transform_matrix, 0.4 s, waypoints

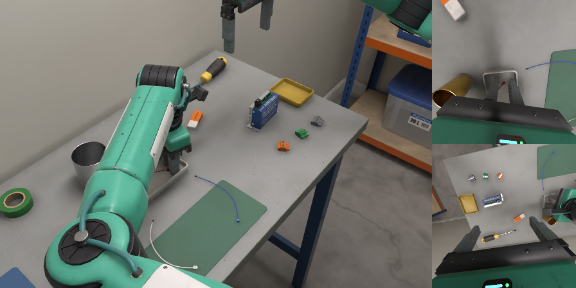R 655 -227 244, 0 0 -100, 0 100 0, 110. L 681 -8 19, 0 -1 -100, -96 28 0, 21. Camera 207 399 672, 47 -55 -69, -76 -65 0
right matrix: -1.000 -0.001 -0.002 0.655 -0.001 1.000 0.000 -0.227 0.002 0.000 -1.000 0.244; gripper: 0.110
left matrix: -0.284 -0.959 0.000 0.681 -0.959 0.284 -0.007 -0.008 0.006 -0.002 -1.000 0.019; gripper: 0.021

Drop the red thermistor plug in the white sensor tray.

right matrix: -1.000 -0.001 -0.001 0.655 -0.001 1.000 -0.001 -0.227 0.001 -0.001 -1.000 0.244
left matrix: -0.284 -0.959 0.001 0.680 -0.959 0.284 -0.008 -0.008 0.007 -0.003 -1.000 0.025; gripper: 0.023
